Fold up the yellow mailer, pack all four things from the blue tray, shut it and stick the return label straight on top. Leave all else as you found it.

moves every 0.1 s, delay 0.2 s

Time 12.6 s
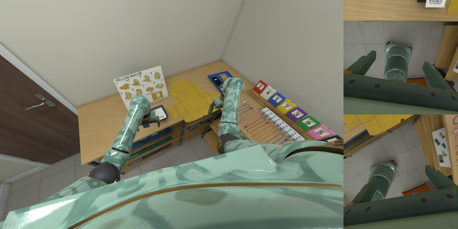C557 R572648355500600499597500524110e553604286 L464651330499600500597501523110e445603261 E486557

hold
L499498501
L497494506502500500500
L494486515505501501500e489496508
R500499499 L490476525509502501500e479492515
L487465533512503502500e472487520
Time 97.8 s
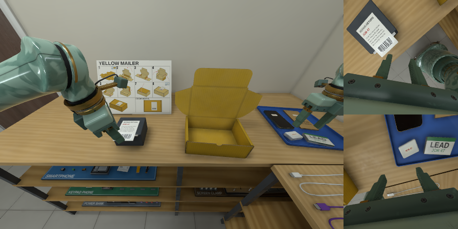C537 R630574333499600500600501491070e628527261 L455564313512597519553510416040e385533285 E500537

L456496481494519506500e478503471
R500500500 L455496481495518506500
L455496481495518506500
L455496481495518506500e483494466
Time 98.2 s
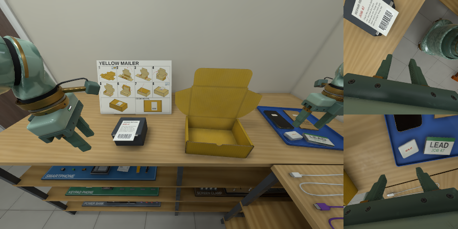C537 R630574333500600500600500491070e628527261 L437562305508599509528506404040e374534272 E500537

L455496482495519506500e484491464
L465497485496515505500e489493472
L482499492e495496486
hold
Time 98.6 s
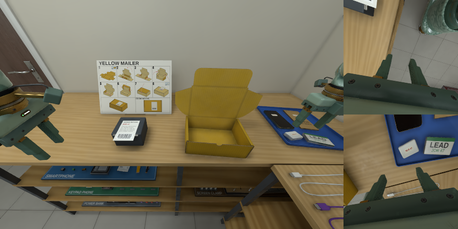C537 R630574333500600500600500491070e628527261 L419561298501600502502502400040e366532258 E500537

L499500500499500500500
hold
hold
hold
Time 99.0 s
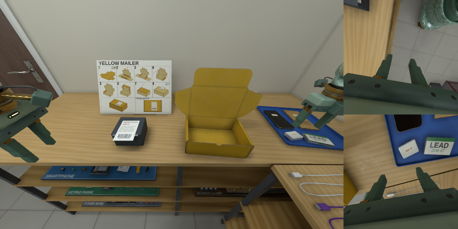C537 R630574333500600500600500491070e628527261 L416561297500600500499500400040e365531254 E500537

hold
L500499498
hold
hold
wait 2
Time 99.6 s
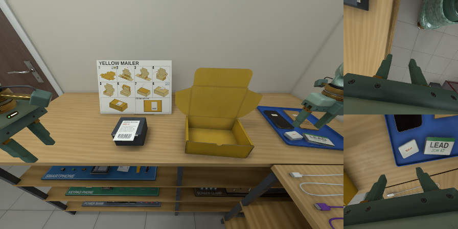C537 R630574333500600500600500491070e628527261 L416560297500600500499500400040e365531254 E500537

B502499500
B505497501
L500500500 B509495501
B512493501
B516492502
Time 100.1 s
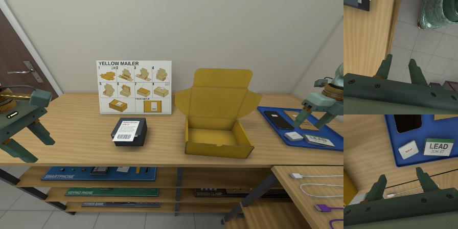C537 R630574333500600500600500491070e628527260 L416561297500600500499500400040e364531253 E500537

B519490503
B521489502
B523488502
B524487503
